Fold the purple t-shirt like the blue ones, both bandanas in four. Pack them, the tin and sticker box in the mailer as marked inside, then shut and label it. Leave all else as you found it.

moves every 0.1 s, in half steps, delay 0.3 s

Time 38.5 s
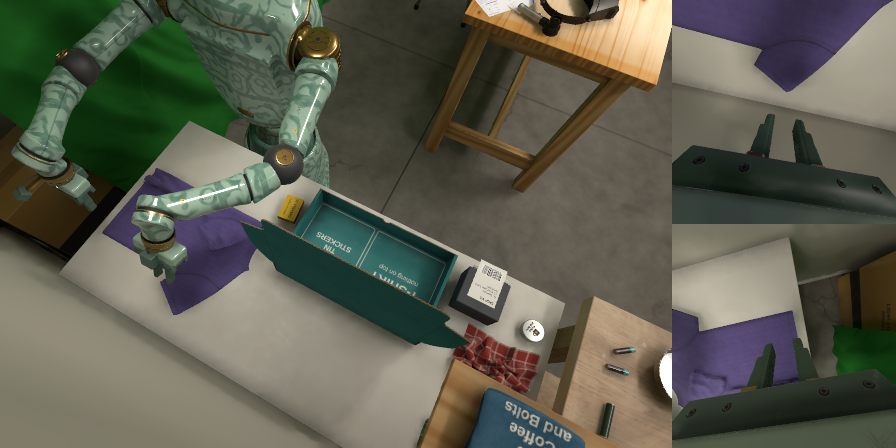C567 R340733358494599488412500547026e337692436 L398733310480591463588500452027e473690365

R501496501 L500498503
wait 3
R501502501 L500502500
R500514500e499520499 L500512500e500516497
R500530500e493542496 L500530500e500542492
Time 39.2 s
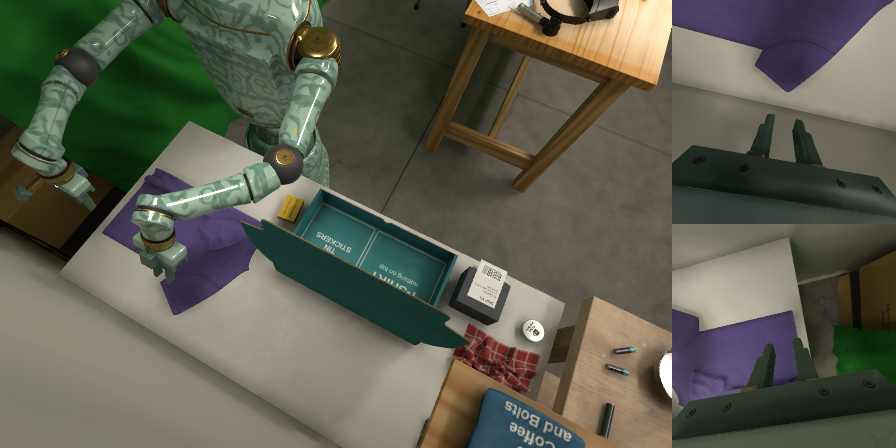C567 R340733358494599488412500547026e337692436 L398733311480591463588500452027e473690365

R500546500e489556495 L500546500501500499500e500564489
R499554499e487560496 L500554500e500570489
R500548500e486554495 L500548500e503564489
R501538501e486546495 L501540501e504556487
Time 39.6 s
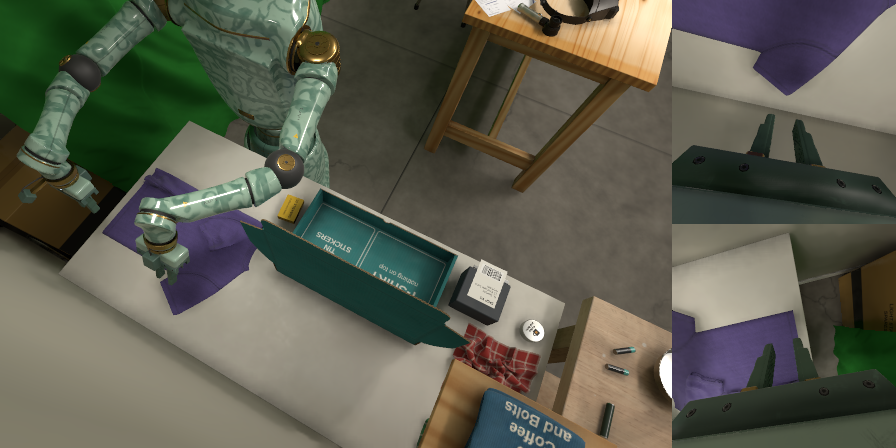C567 R340739358494599488412500547026e336700436 L398739310480591463588500452027e473698364

R501534501501500499500e486542495 L501534501e505550486
R500534500e483542495 L500534500e504548484
R499538501500500500500e480544495 L500538500e504552484
R500536503e479544496 L501536501e504554484
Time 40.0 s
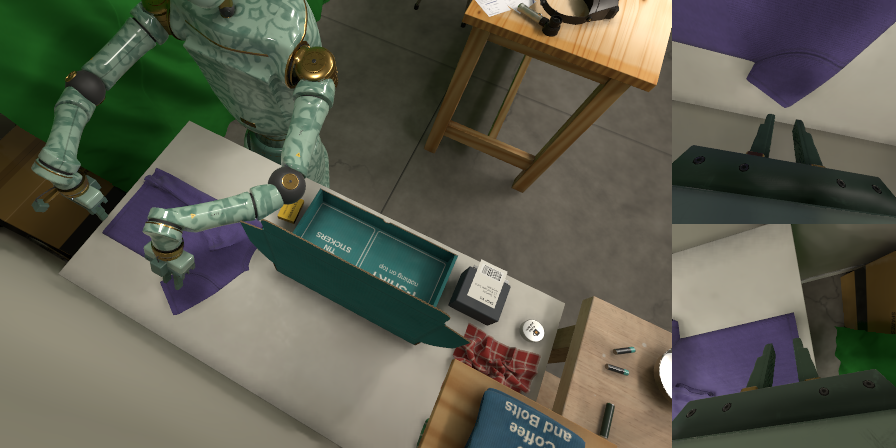C567 R340749358494599489412500547026e333711435 L398750310480591463588500452027e474712361

R501528501e479536496 L501528501e505550483
R503514503499500501500e479524496 L500514503499500501500e504538484
Re487508499 L500500503e503518491
hold
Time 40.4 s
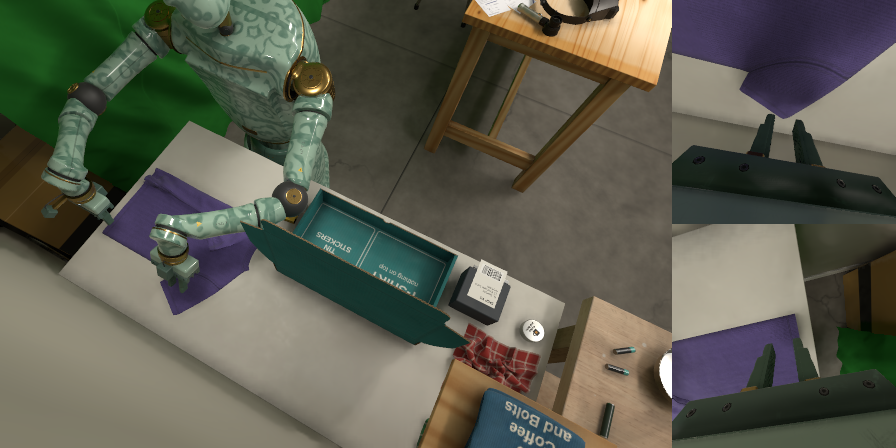C567 R340757358494599488412500547026e329718434 L398757310480591463588500452027e475720358

R501496501
hold
hold
R497502497 L498502496
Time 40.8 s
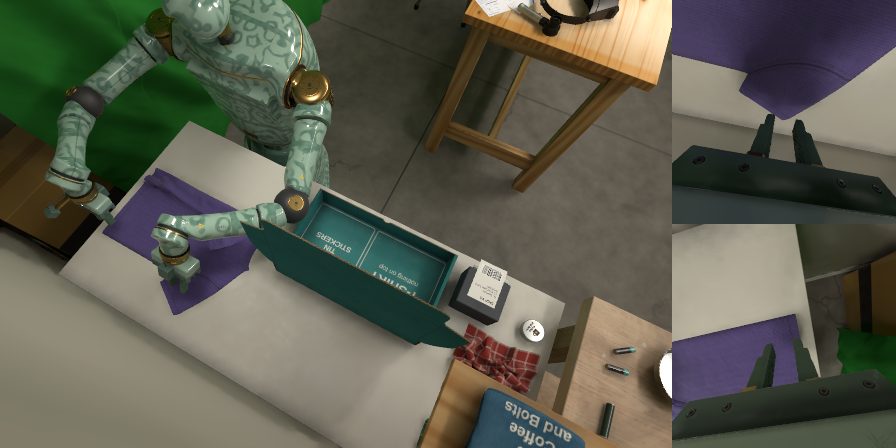C567 R340757359494599488412500547026e326721434 L398757311480590463588500452027e475725356

R496504493 L496504490
R493510487501500499500 L491508480501500499500
R490514485 L488514475503500497500
R490516485501500499500 L489516473
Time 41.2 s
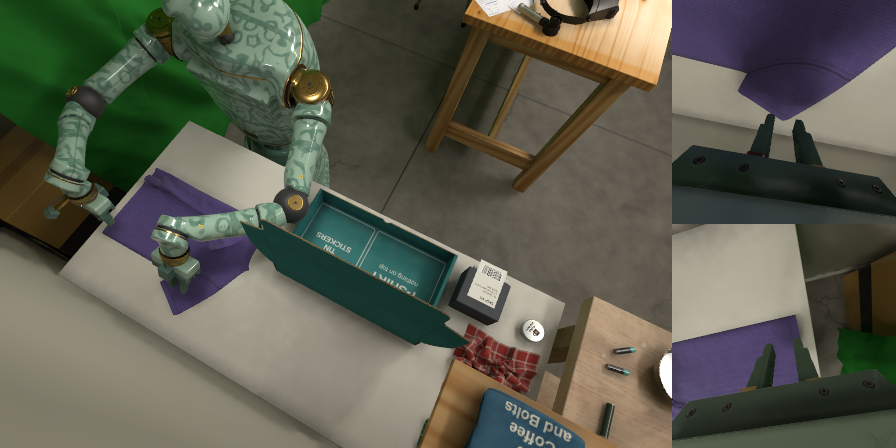C567 R340758358494599488412500547026e327721433 L398758310480591463588500452027e475725356

R493520487503500500500 L490518476503500500500
R496522490503500500500 L490522479503500500500
R496526493501500499500 L492526482501500499500
R497528494501500499500 L494526486501500499500
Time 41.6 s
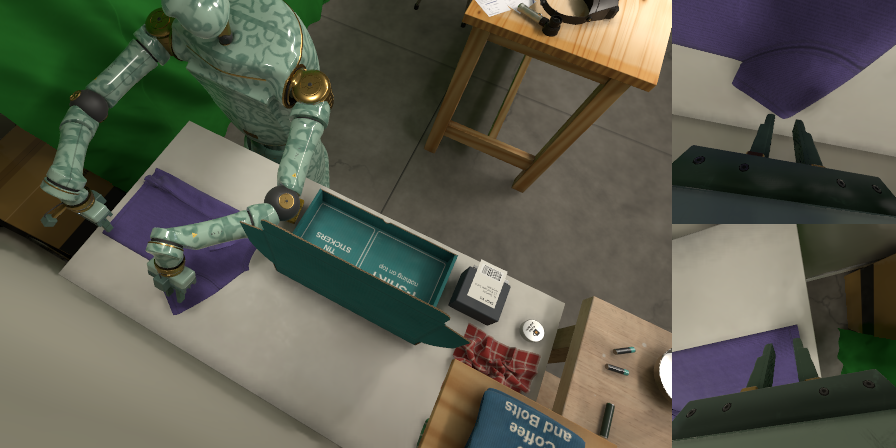C567 R338761354495599490412500547026e329722431 L395761304481592465588500452027e469725357

R497526497 L494526489
R499522499501500499500 L496522493501500499500
R500516500 L497516497
R501508501
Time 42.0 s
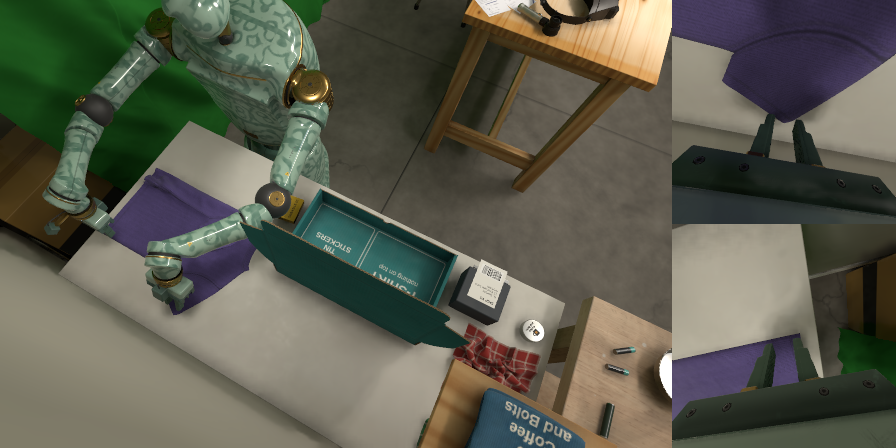C567 R337767352496600492412500547026e332724429 L393767300482592467588500452027e463724359

hold
R500498500500500500497
R500498500500500500496 L500500500
hold
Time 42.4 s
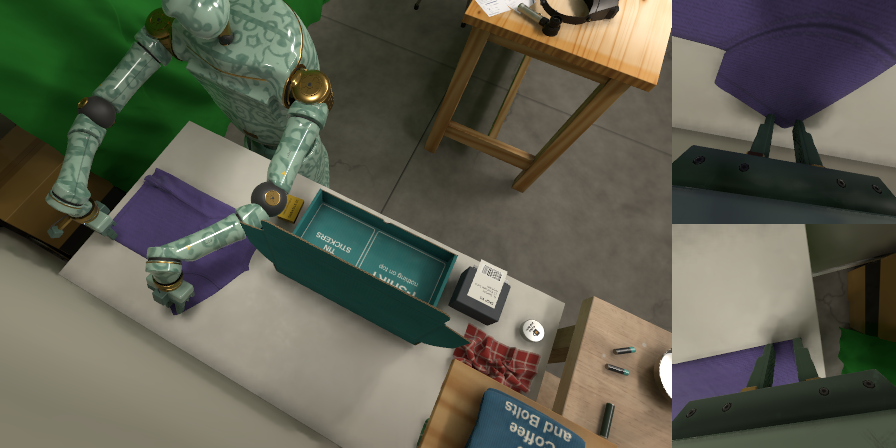C567 R337771352496600492412501547026e333726428 L392770299483593467588500452027e461725360

R500498503499500501503
hold
hold
hold
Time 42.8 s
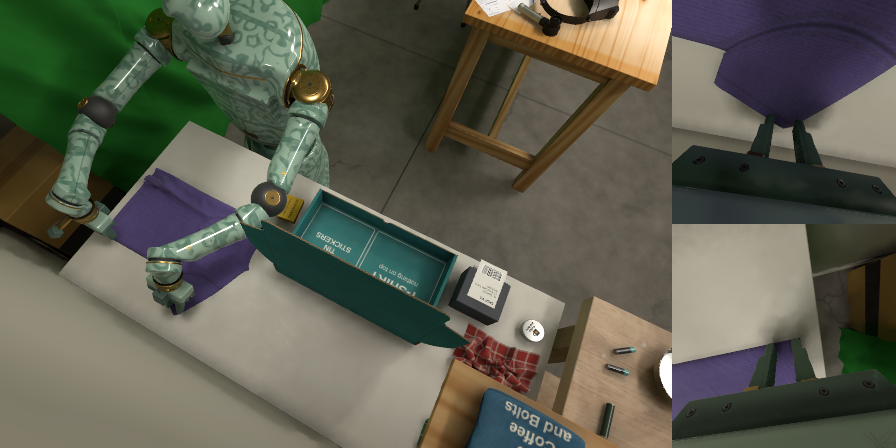C567 R337770352496600492412500547025e333726429 L392770299483593467588500452027e460725360

R500500500 L501500501
R500502500 L500502500
R501504501 L500504500
R501506501 L500504500
R500506500 L500506500
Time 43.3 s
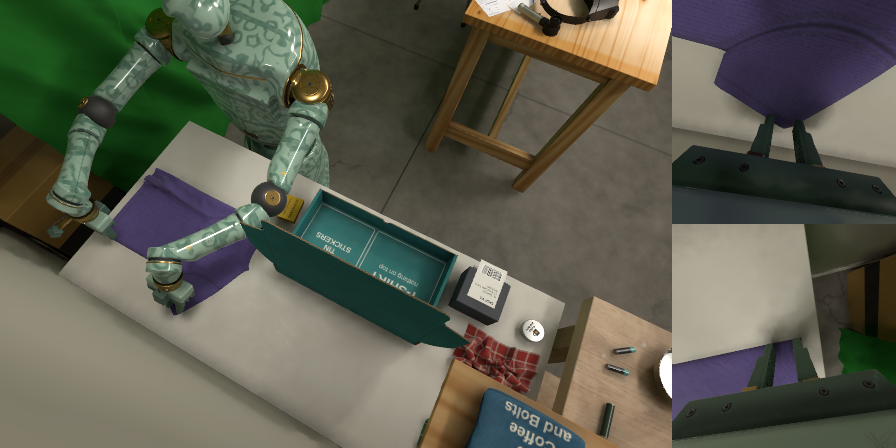C567 R337771352496600492412500547025e333726429 L392771299482593467588500452027e460725360

R500508500 L499506499
hold
R500506500
hold
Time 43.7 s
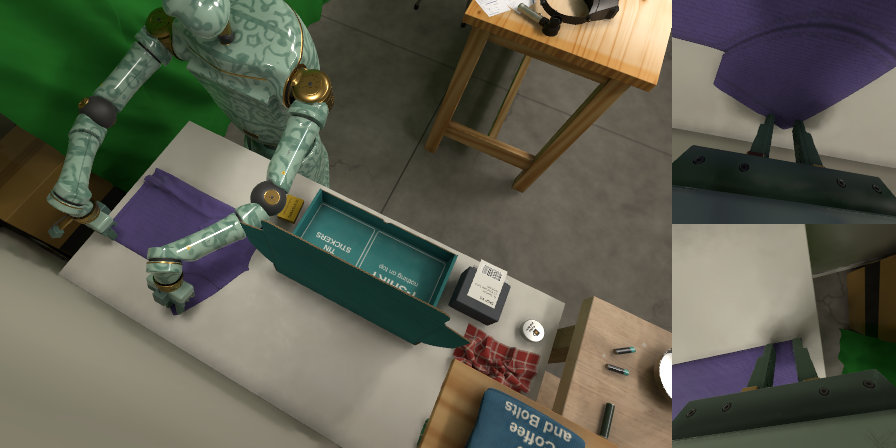C567 R337771352496600492412500547025e334726429 L392771299482593467588500452027e460725361

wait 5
R501506501501500499497 L500506500500498500497
R503506500
R501506499500500500497 L501508499500500500497
R503506500
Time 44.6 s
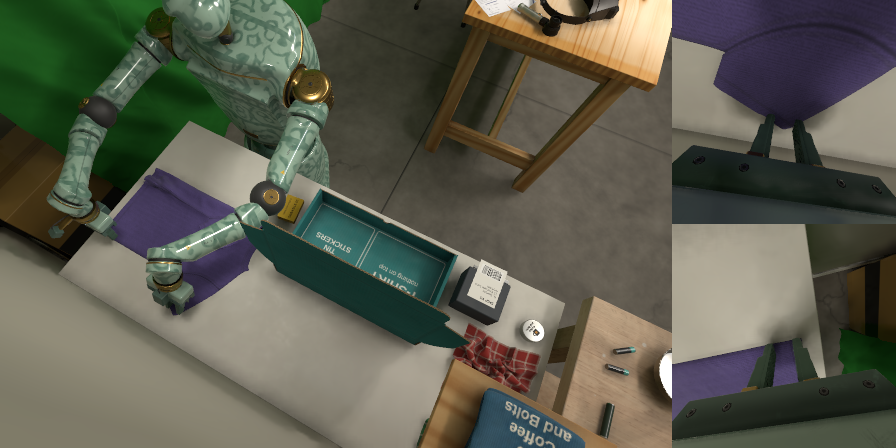C567 R337771352496600492412500547025e334726429 L392771299482593467588500452025e460725361

R503506500500500500497 L501506499501500499497
R503506497
R503506497500500500497 L500508500500500500497
R504506498
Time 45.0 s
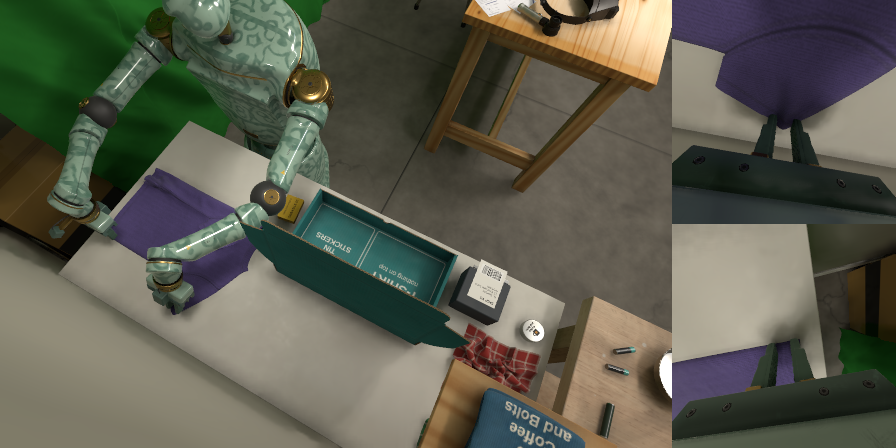C567 R337771352496600492412500547017e334726428 L392771299482593467588500452018e460725361

R504506498500500500497 L503506500500500500497
L503508500
R503506500500500500497 L501508499501500499497
R504506498
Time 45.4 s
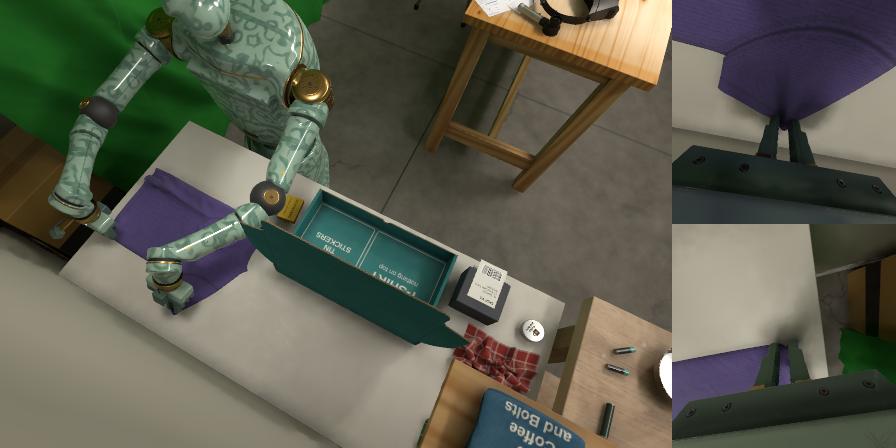C567 R338771352496600492412500547011e334726428 L392771299482593467588500452012e460725361

R504506498 L501508499500498500497
R504506498
R504508498501500499497 L503508500501500499504
R504506498
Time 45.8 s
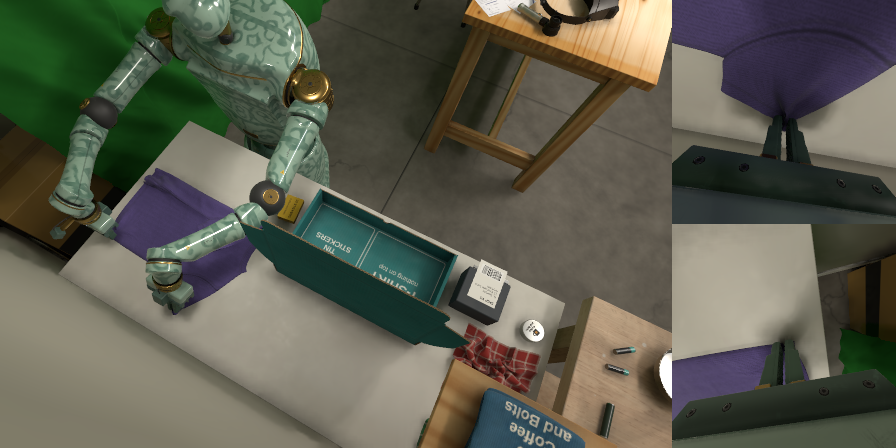C567 R338771351496600492412500547005e334726428 L392771299482593467588500452003e459725361

R504506498 L501508499500500500495
R504506498
hold
hold
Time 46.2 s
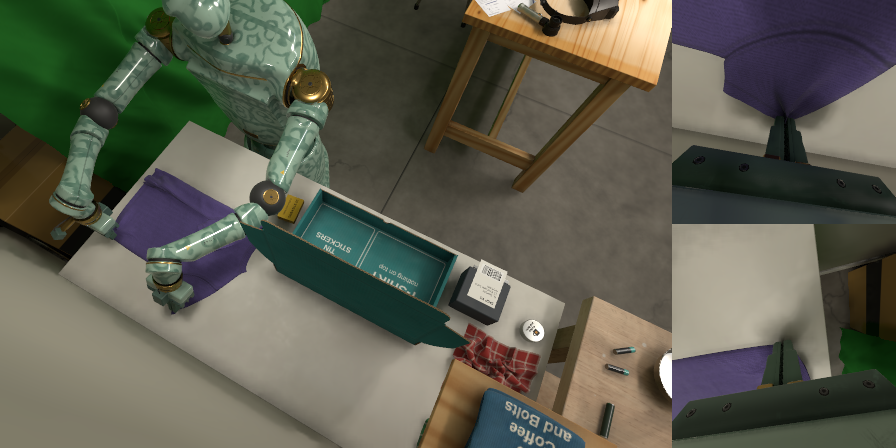C567 R339771351496600492412500547002e335726427 L392771299482593467588500452002e460725361

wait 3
R503504500499500501500 L503500503
R501502501 L504492504
R504498504496500502500 L506480508499500501500
R504492507493500502500 L506468514
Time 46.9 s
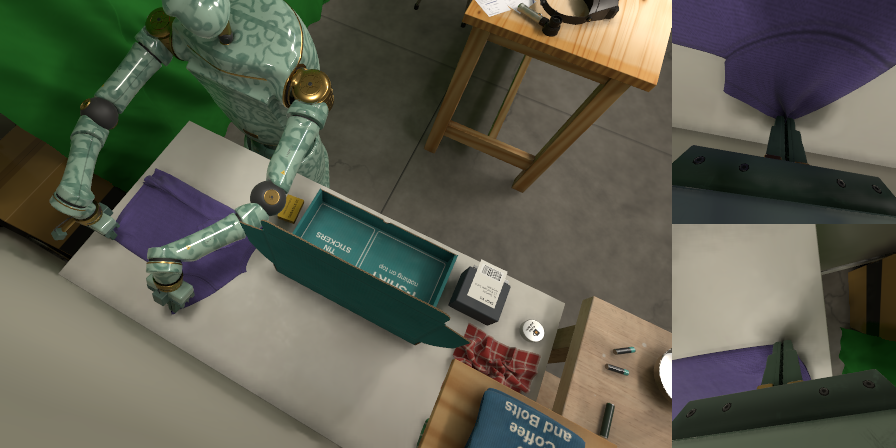C567 R339771351496600492412500547002e335726427 L392771299482593467588500452002e460725360

R503488508494500503500 L510464518497500500500
R503488508494500503500 L510464518497500500500
R506490508494500503500 L512466520499500501500
R504490510494500503500 L512468522499500501500
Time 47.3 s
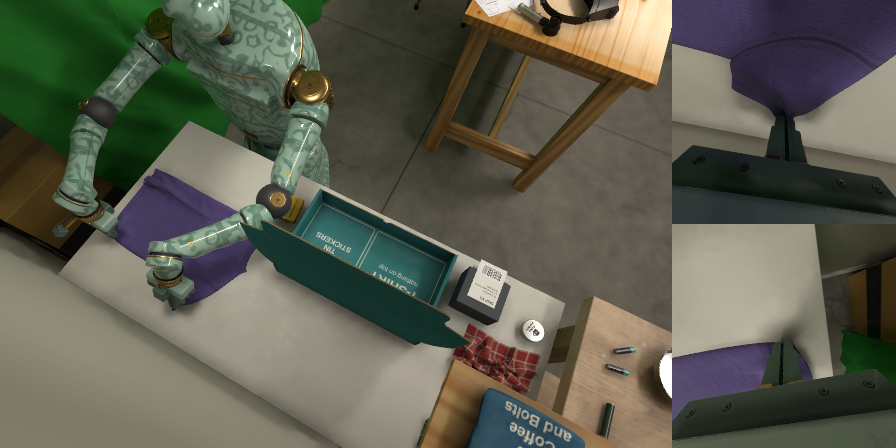C567 R339770352494599489412500547002e333727429 L393766301481592466588500452002e464725359

R504488510494500503500 L512470525499500501500
R504488510494502503500 L513472524499500501500
R506490511494500503500 L513472527497500500500
R506490511494500503500 L515474528497500500500
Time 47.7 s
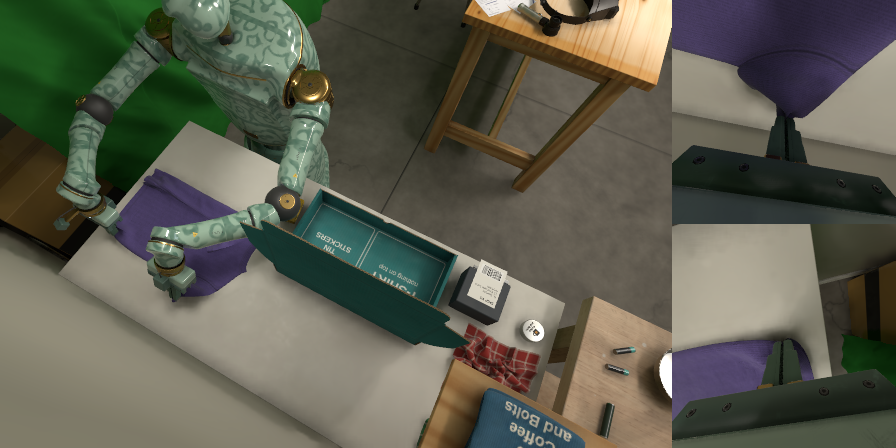C567 R340768354492598484412500547002e330727432 L396759305481591464588500452002e469725357

R506490514494500503500 L516476529499500501500
R507492513494500503500 L516478532499500501500
R506492511494500503500 L516482532
R507492513494500503500 L516484532499500501500
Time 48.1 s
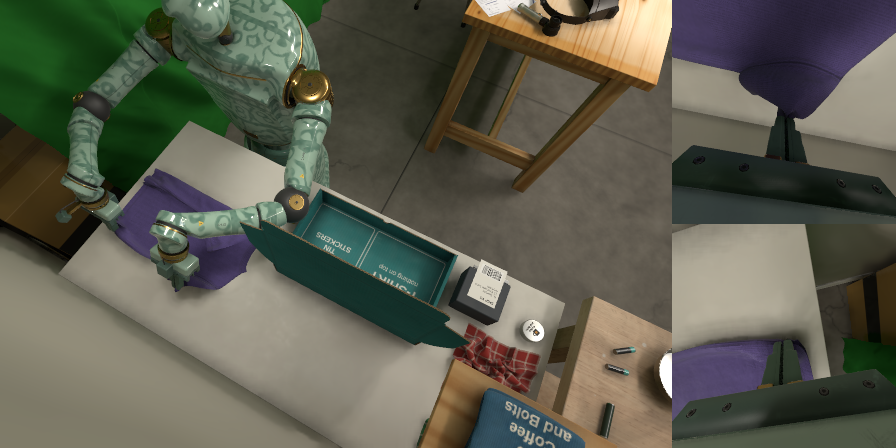C567 R342765356489597479412500547002e326728436 L399752312479590462588500452002e477724356

R506494514494500503500 L518486534499500501500
R506494514494500503500 L521486533497500500500
R507494515494500503500 L518488534
R507496515494500503500 L516490535499500501500
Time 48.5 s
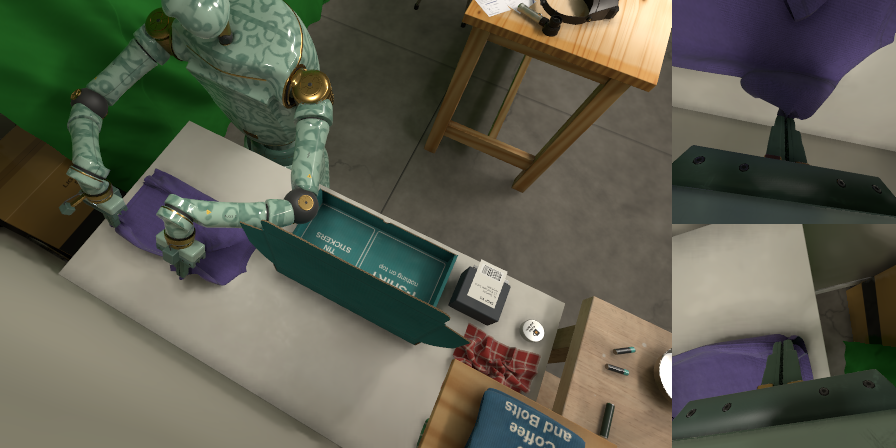C567 R343764359487596475412500547002e325728438 L403749318478589460588500452002e481723355

R509498514494500503500 L519492535
R507498513494500503500 L519496535499500501500
R506498514494500503500 L519500535
R507498515494500503500 L518502536497500500500
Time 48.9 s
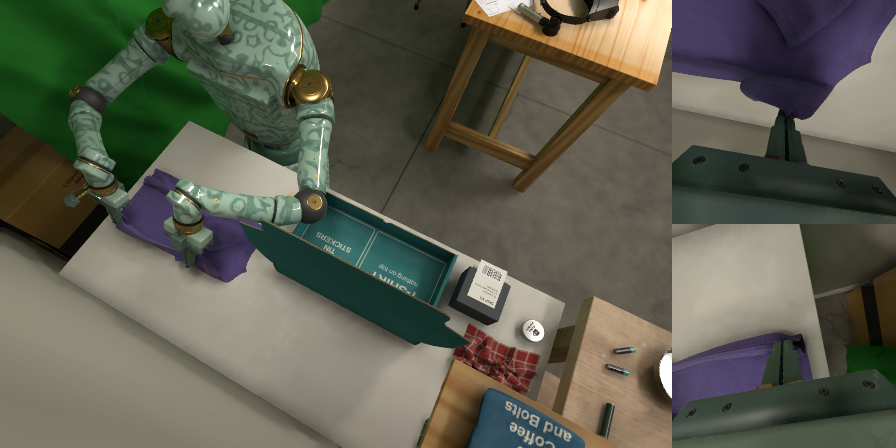C567 R344763362485594471412500547002e322729441 L407747326478588458588500452002e487723355

R507498515494500503500 L518502536
R509500514494500503500 L518504536499500501500
R507500513494500503500 L519506535499500501500
R506500514494500503500 L519508535499500501500
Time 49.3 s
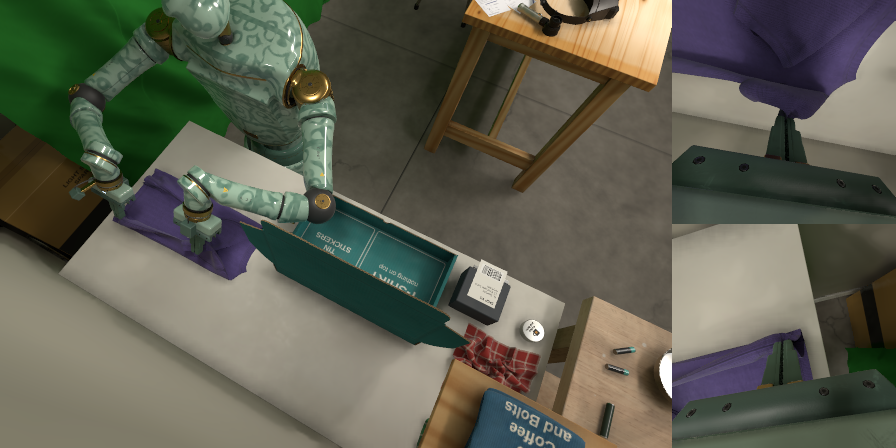C567 R346763365482593467412500547002e320730444 L411747333477587457588500452002e492722355

R506502514494500503500 L518510534497500500500
R507502513494500503500 L518512534497500500500
R507504513494500503500 L516516532
R507504513494500503500 L516518532499500501500
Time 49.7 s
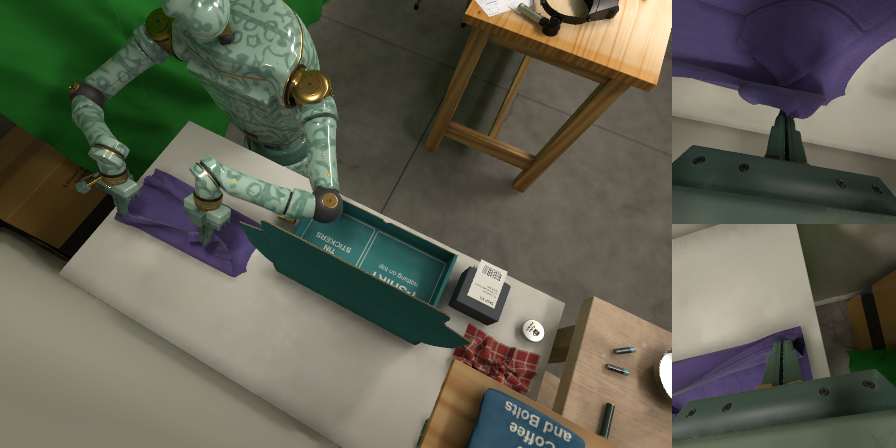C567 R347763367480591463412500547002e319731446 L415748341476586455588500452002e497722355

R505506513493500504500 L516522529
R506506511493500504500 L515524528497500500500
R506506511494500503500 L513526527496500502500
R504506510494500503500 L513526524
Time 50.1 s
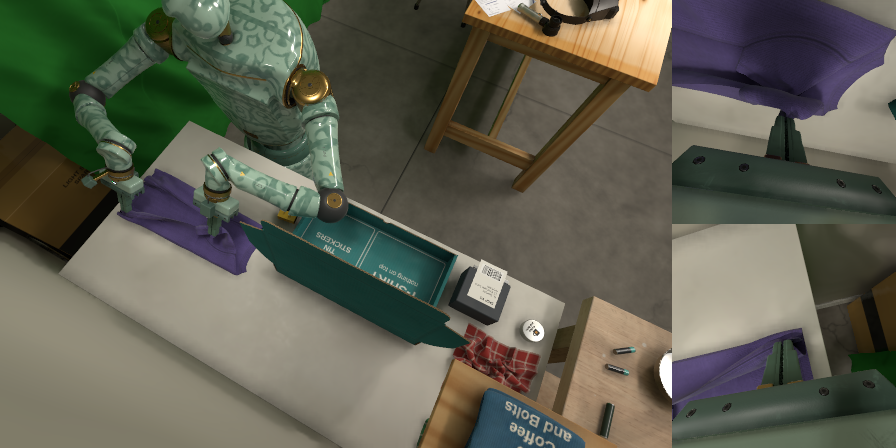C567 R349764370477588458412500547002e318733450 L419753349475585454588500453002e501724356

R504508510493500504500 L512528522499500501500
R506508508493500504500 L510530521499500501500
R504510507494500503500 L510532518497500500500
R503510506494500503500 L509530517496500502500
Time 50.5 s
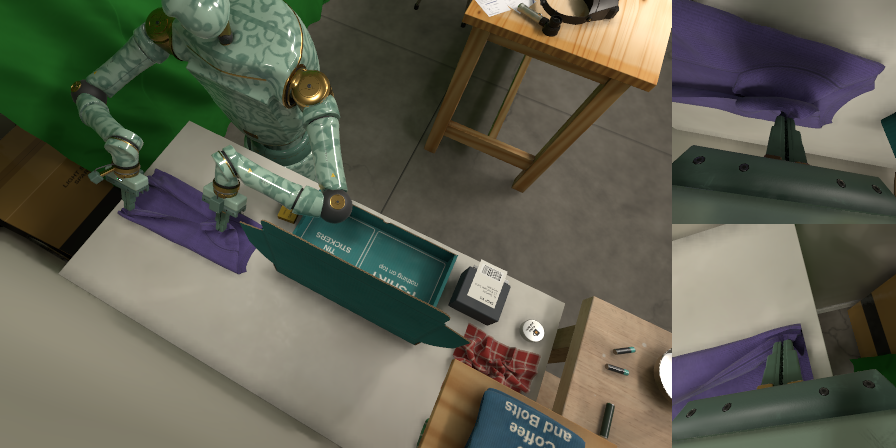C567 R350766372476585454412500547002e317734451 L422758353474584452588500452002e503727357

R503508506494500503500 L506524511
R502504504 L504518507
hold
L501502501
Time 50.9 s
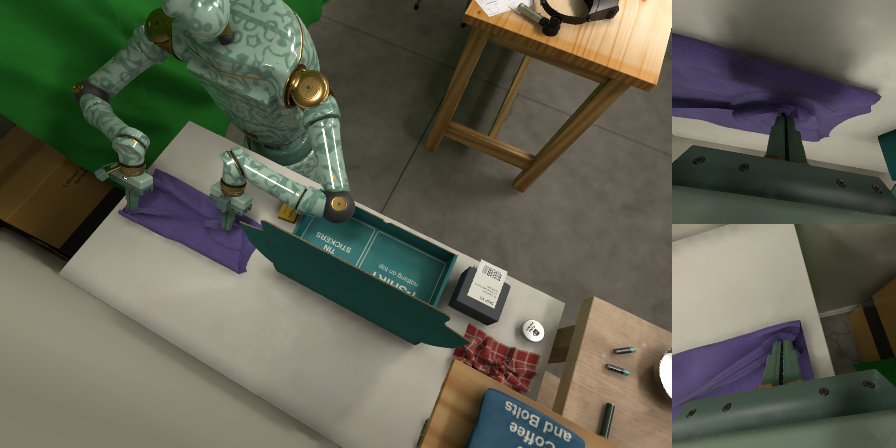C567 R350768374473582450412500547002e317737454 L424766357473582450588500453002e505732359

hold
hold
L500492497
L496486493
R500498500 L493478487504500498500
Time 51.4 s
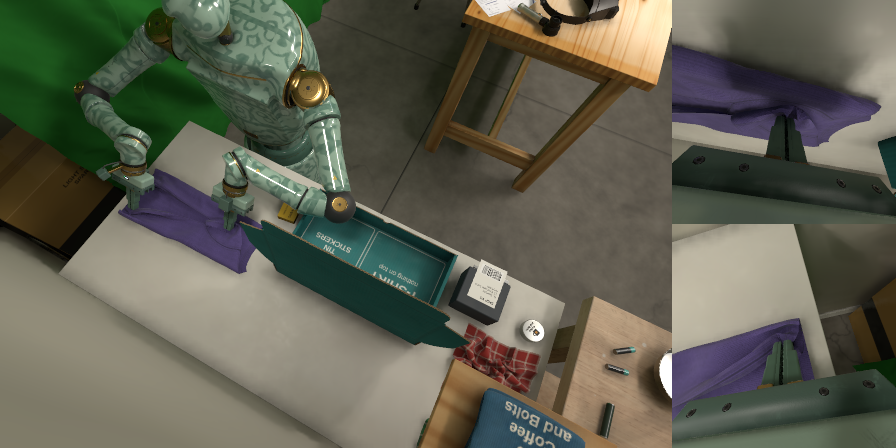C567 R350768374473582450412500548002e317737454 L424767358473582450588500453002e506733360

R499496501 L491472483
R499496501 L490470479504500498500
R499496499499500501500 L488470478504500498500
R499496499 L487470476506500497500
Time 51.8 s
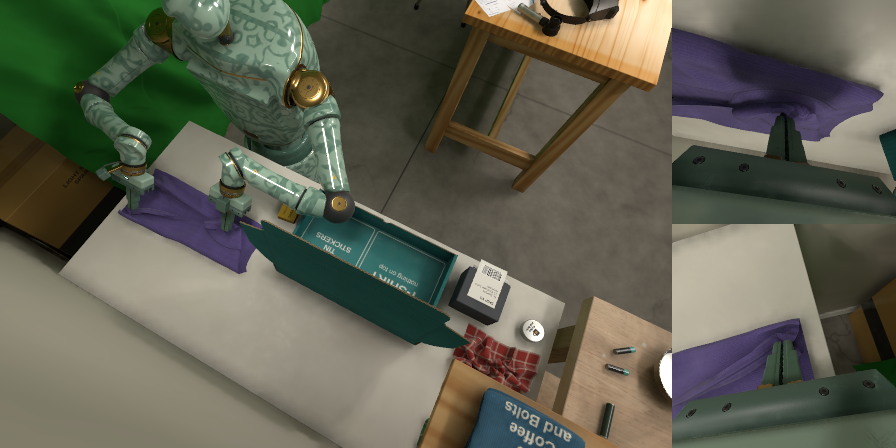C567 R350768374473582450412500548002e317737454 L422763355474584452588500453002e505730358

R500496500 L485472475
R500496500 L487476473504500498500
R499496499 L487478473504500498500
R499496499 L485480472504500498500
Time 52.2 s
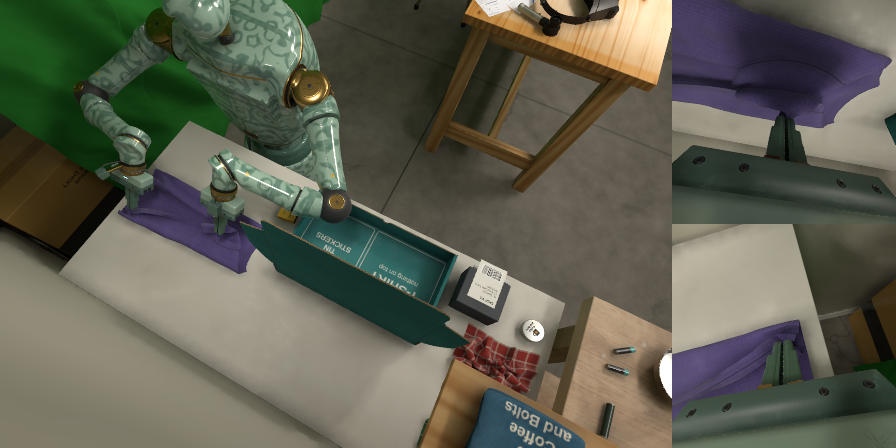C567 R350768373472582449412500548002e317737454 L419757349476586455588500453002e502725356

R499496499 L484480471504500498500
R499496499 L484480471506500497500
L484482468506500497500e476494496
R499498499 L482484466504500498500e477498498
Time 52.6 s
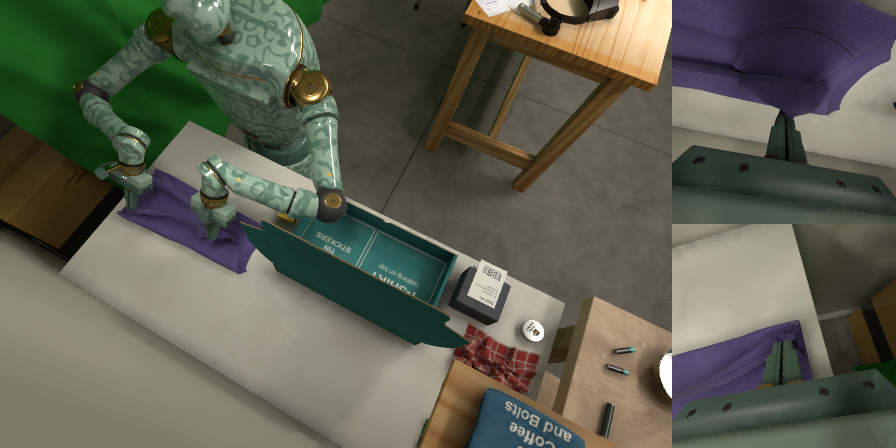C567 R350767373472582449412500548002e317737454 L417753344477588458588500453002e499723356

R500496497 L484486468504500498500e477496498
R500496497 L484488468503498497500
R499496499 L482490466503498497500
R497496497 L482494466504500498500
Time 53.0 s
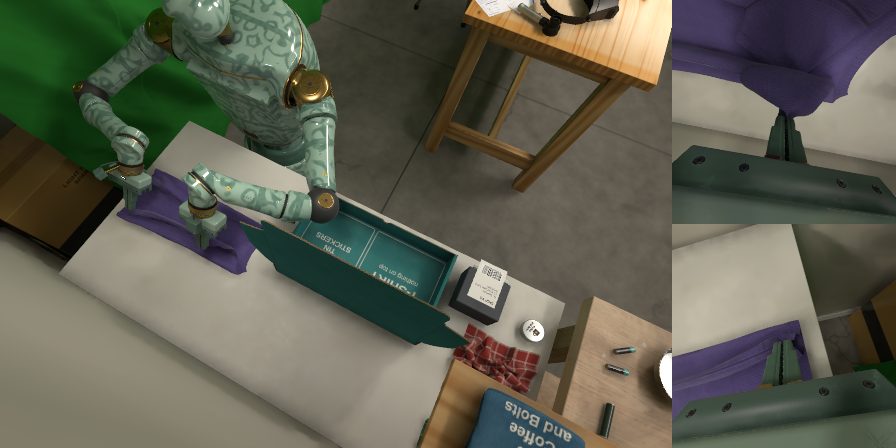C567 R349766372472582449412500548002e317736454 L413749336479590462588500453002e494722355

L484500468
R500496497 L484504468501500499500
R500496497 L484506468501500499500
R498496496 L484506468
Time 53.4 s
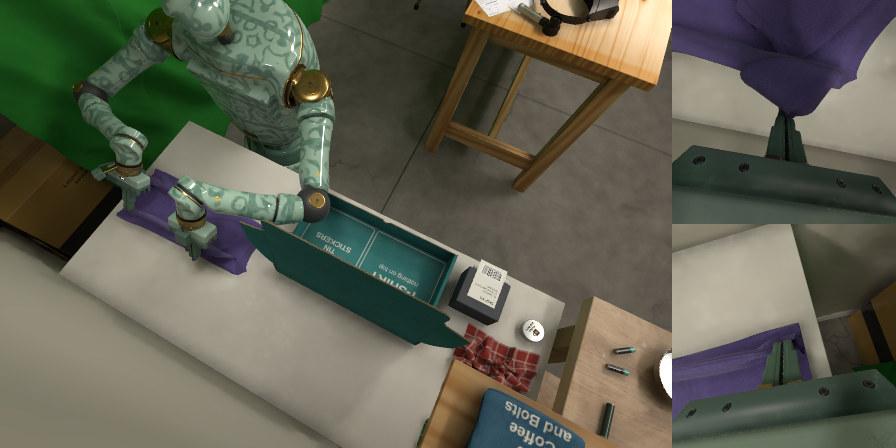C567 R349766372472582449412500548002e317736453 L409748329481592465588500453002e489720354

R498496496 L485508469500500500500
R499496499 L488508478501500499500
R500496500 L491506486
hold
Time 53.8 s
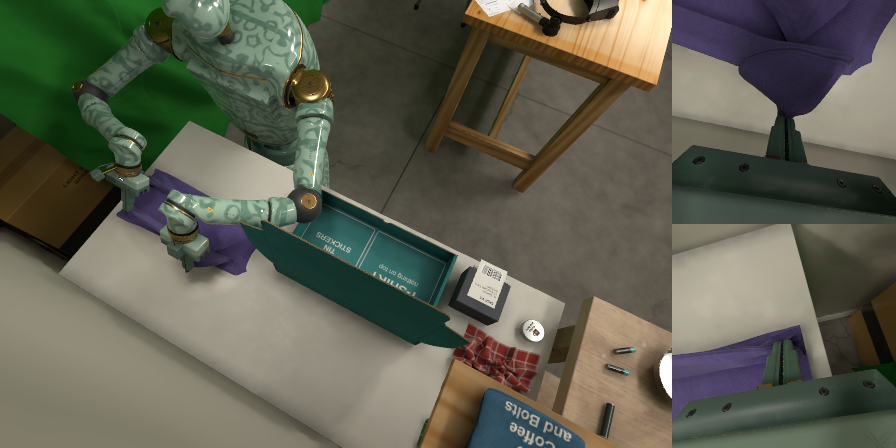C567 R348765371472582449412500547002e317736453 L405749321482592466588500453002e483721355

hold
hold
hold
hold
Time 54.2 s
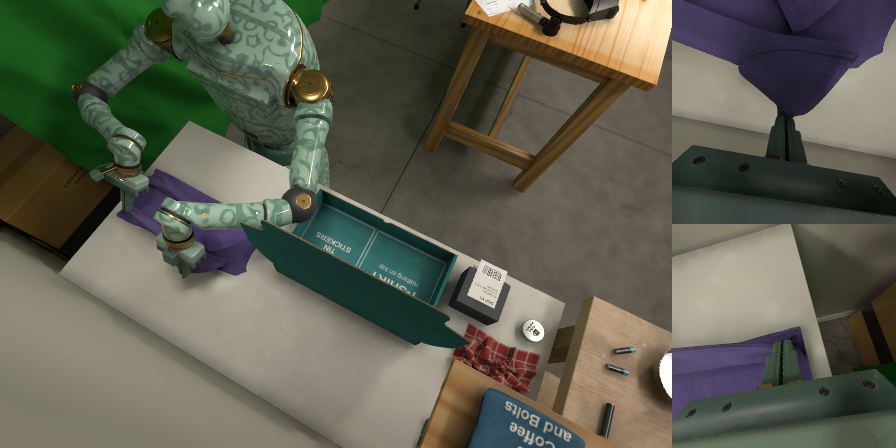C567 R348765371472582449412500547002e317735452 L403751319483593466588500453002e480722355

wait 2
R500498500 L497500494
R499498499 L494500486501500501500
R499498499 L490500479
R499498499 L485502472
R497496497 L484506471
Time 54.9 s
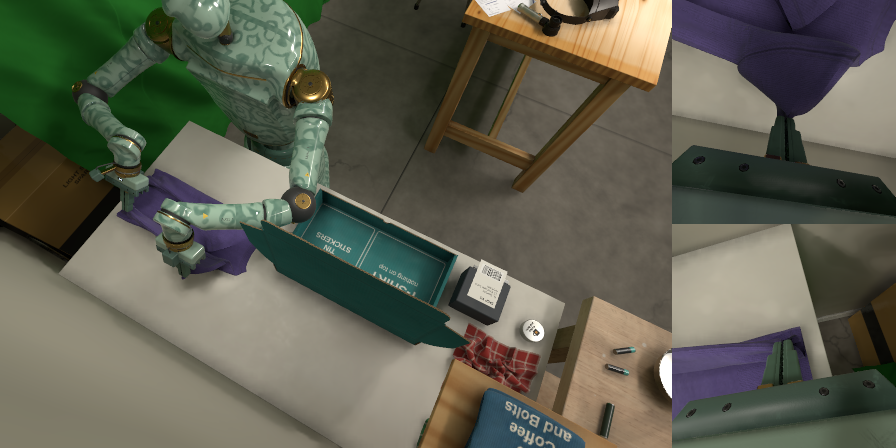C567 R348765370472582449412500548002e317735452 L402751317482593467588500453002e479722355

R498496496 L485508472
R498498496 L485510472
L485514475
R497500497 L488518478
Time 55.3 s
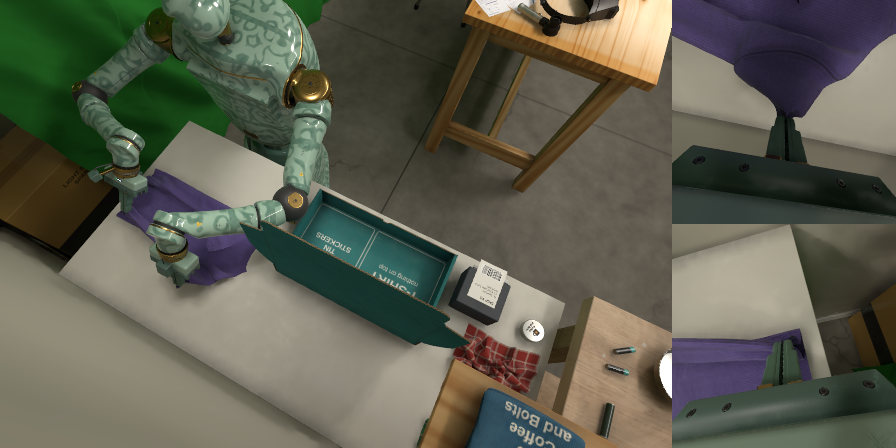C567 R348765369472582449412500547002e317735452 L399752311482593467588500453002e473721356

L491520480
R500498497 L491518486
L494512492
R500498500 L498506496
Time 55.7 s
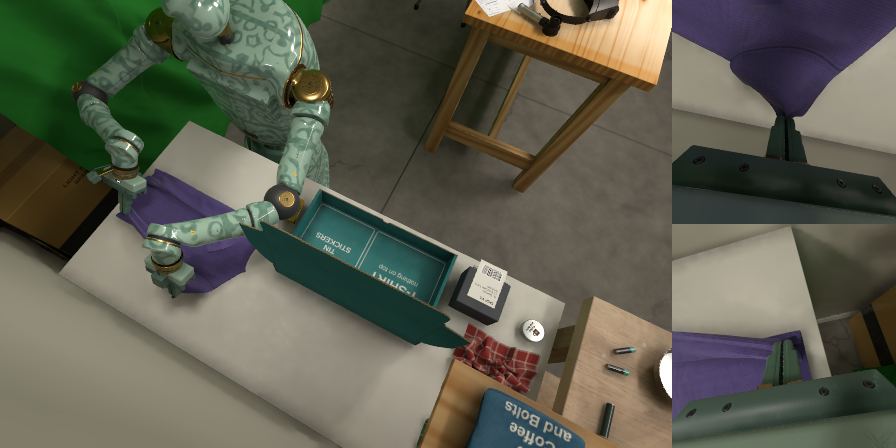C567 R347765369472582449412500547002e317735452 L396756305482593467588500453002e468722357

hold
hold
hold
hold
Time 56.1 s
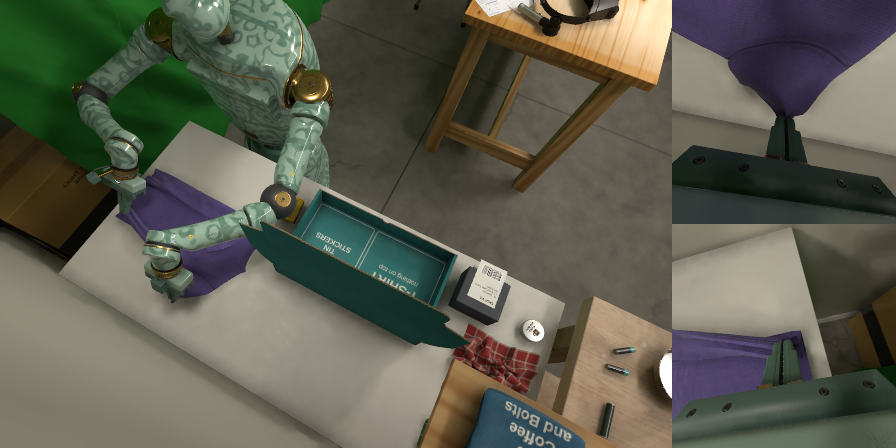C567 R347765368472582449412500547002e318735451 L395759304482593467588500453002e467722358

L503494506499500501500
R500498503 L506490511494500503500
R500498503501500499500 L509486517490500504500
R502498504 L510482524489500506500
L515482528486500506500
R502498504 L515482531485500507500
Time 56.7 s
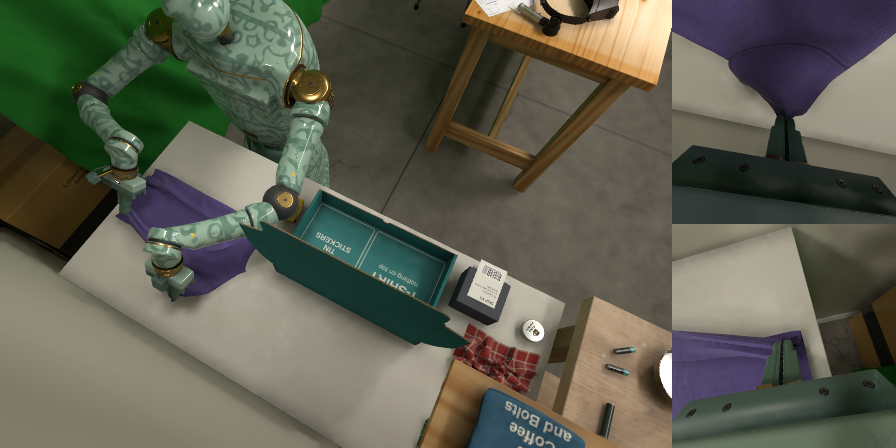C567 R347765368472582449412500547002e318735452 L396758305481592465588500453002e469723357

R502498504 L515484531489500506500
R502498504 L515486531493500504500
R502498504 L516486532
L518486534496500502500
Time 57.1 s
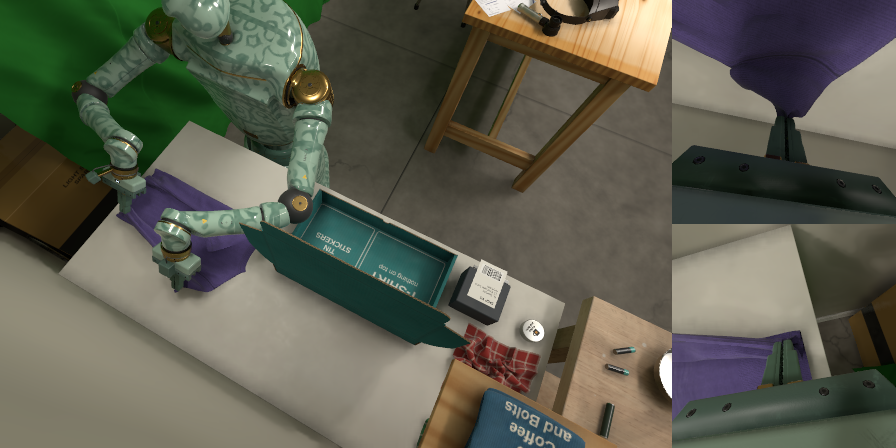C567 R347764369473582450412500547002e317735452 L399753311476586455588500453002e481726356

R503498503 L518488534
R504500504 L518490534499500501500
L518494534499500501500
R502498504 L516496535497500500500
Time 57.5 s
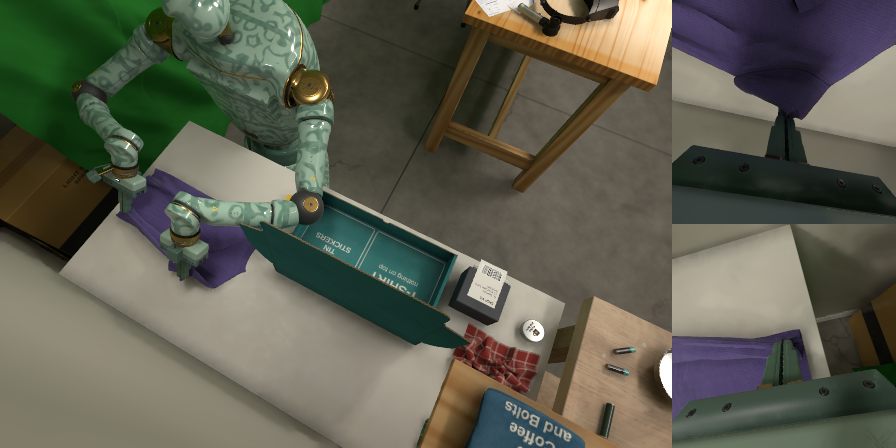C567 R347764370473582450412500547002e317735452 L402751318474583451588500453002e485727356

R502498504 L516500535
R503500506 L518504534
L521508533
R502500504 L519510535
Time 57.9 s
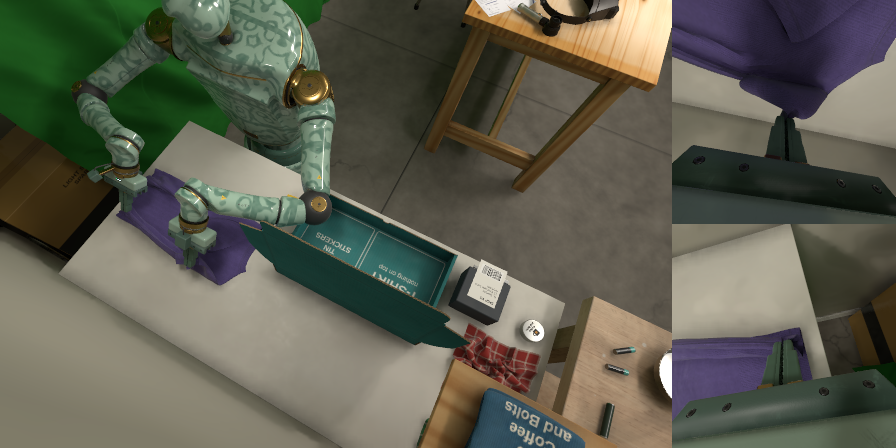C567 R348764370473582450412500547002e317735452 L406750325473582450588500453002e490726356

R503502506 L518512534
R503502506 L518514531
R502502504 L518516528
R502502504 L516518529
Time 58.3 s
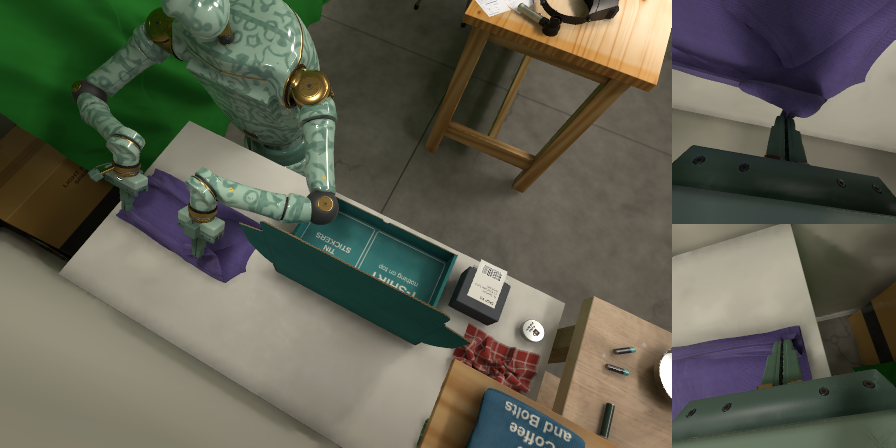C567 R348765371473582450412500547002e317735453 L410752333473582450588500453002e496727356

R502502504 L515520528
R502502504 L516524526
R503504506 L513526527
R502504507 L512526525
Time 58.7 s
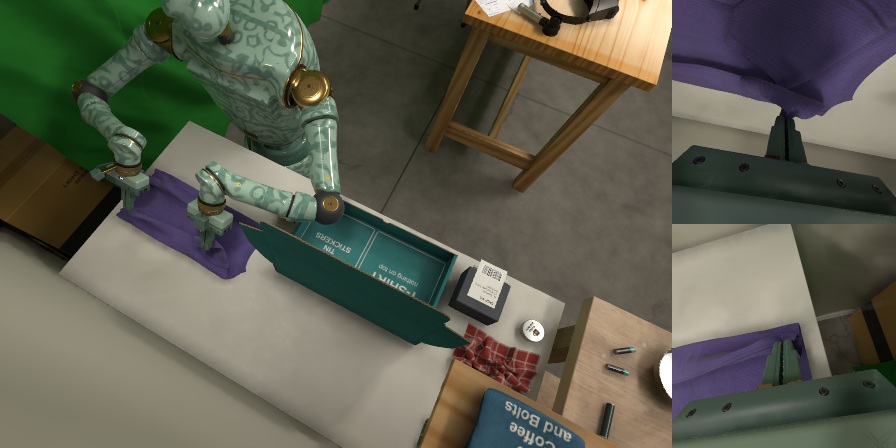C567 R349765372473582450412500547002e317735453 L414755339473582450588500453002e498729357

R500504506 L513526524
R502504504 L513524521
R502504504 L509518517
L505512513
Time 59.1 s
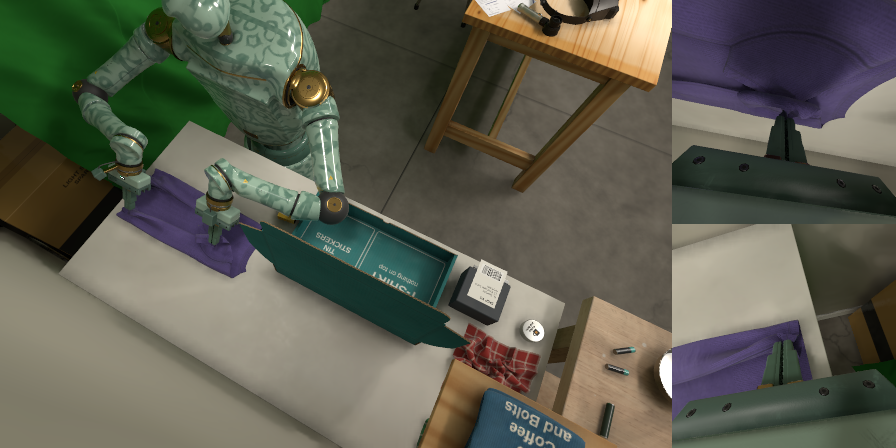C567 R349766373473582450412500547002e317736454 L417761344473582450588500453002e501732358

R500500503 L503506506
hold
hold
hold
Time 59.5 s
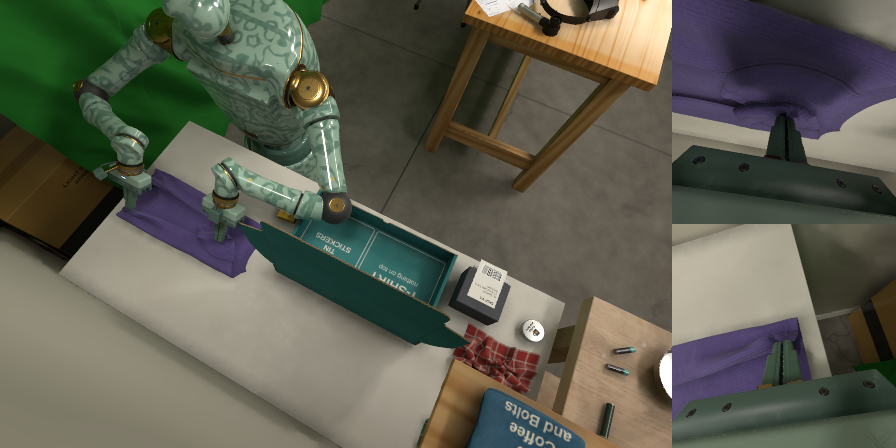C567 R349767373473582450412500547002e317736454 L419765348473582450588500453002e503734359

hold
R501498501500500500510 L500498503500500500510
R501498501500500500506 L500498503500500500506
hold
L500500500
hold
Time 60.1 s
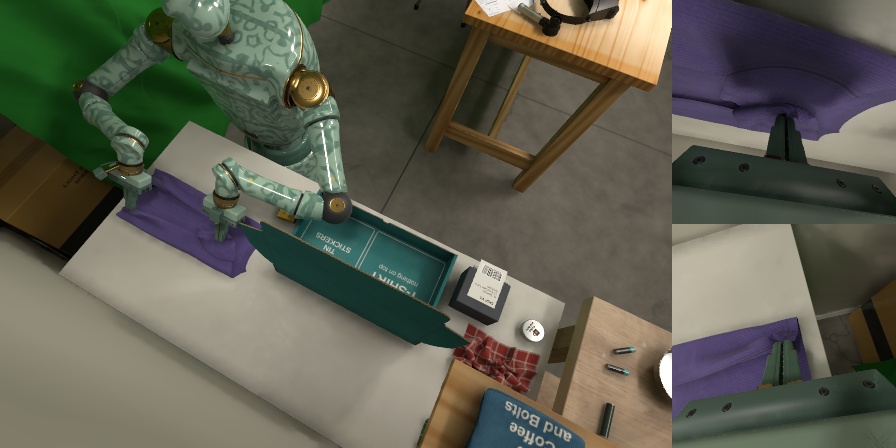C567 R349767374473582450412500548004e317736454 L419766348473582450588500453012e503734359

hold
R500500500500500500506 L501498501499500501506
hold
hold
hold
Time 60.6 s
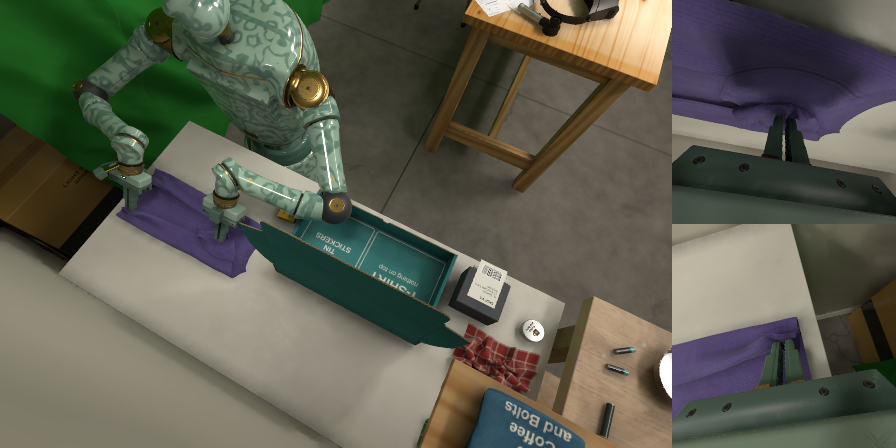C567 R349767374473582450412500547006e317736454 L419766348473582450588500453006e503734359

R501498501500500500506 L500500500500500500506
hold
hold
hold
